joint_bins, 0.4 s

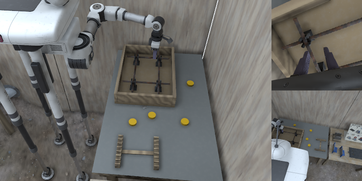R joints -90 99 90 107 81 88 -10, 627 286 116, -1 0 -100, -12 -99 1, 36. Torso joints 612. Base. Camera 596 -930 1070, -5 68 -73, 100 8 1

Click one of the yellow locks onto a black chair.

181 127 130 90 128 132 159 122 128 128 128 128
